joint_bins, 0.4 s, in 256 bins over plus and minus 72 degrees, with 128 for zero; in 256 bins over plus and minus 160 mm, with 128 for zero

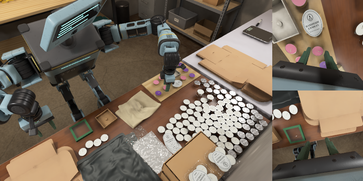R joints 149 58 -94 117 -74 98 -121, 464 -275 121, 0 -1 -100, 1 -100 1, 50. L joints 147 62 -111 98 99 -86 92, 540 385 34, -1 0 -100, 85 -53 0, 46. Torso joints 225. Base. Camera 988 -159 789, -53 38 -76, 60 80 -2

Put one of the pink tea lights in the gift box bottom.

128 128 128 128 128 128 128 116 127 128 128 128 127 129 128 107 128 128 128 128
